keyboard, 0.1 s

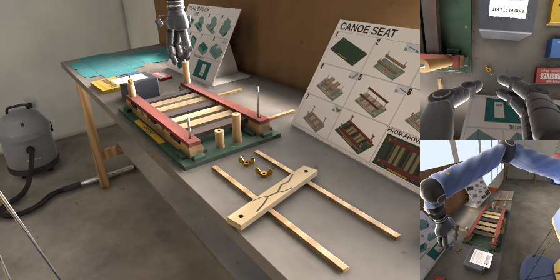R -132 312 1356, -1 100 -1, -51 1 86, 30, tips 0 -27 176, 15 26 178, -15 26 178. Base. Camera 1244, -3 43 90, 100 8 0

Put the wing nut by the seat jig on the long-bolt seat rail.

> f15
